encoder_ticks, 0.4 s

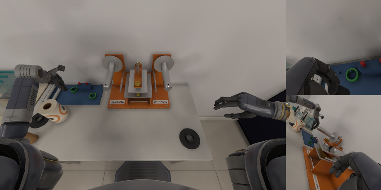R joints 97 38 -42 103 107 -113 -57, 313 -338 262, 24 41 -88, 44 77 47, 49, tips 15 15 125, 24 79 126, 6 79 125, -10 40 66, -21 39 59. L joints 69 57 -61 77 35 -72 24, 544 510 157, 1 1 -100, -86 -50 -1, 17, tips 15 -30 124, 24 -62 125, 6 -63 125, -10 -41 57, -21 -40 52. Torso joints 579. Base. Head 0 54. Camera 105 0 670, 58 0 -81, 0 -100 0
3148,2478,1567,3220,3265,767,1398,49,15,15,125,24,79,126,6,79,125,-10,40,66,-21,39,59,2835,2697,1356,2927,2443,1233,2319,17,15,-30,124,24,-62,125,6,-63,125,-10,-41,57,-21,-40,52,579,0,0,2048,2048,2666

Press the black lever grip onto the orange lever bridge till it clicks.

3148,2477,1567,3219,3265,766,1397,49,15,14,125,24,78,126,6,79,126,-10,40,66,-21,39,59,2802,2744,1370,3045,2540,1136,2275,3,16,-49,118,22,-53,122,6,-55,121,-10,-43,56,-22,-42,51,580,0,0,2048,2048,2666
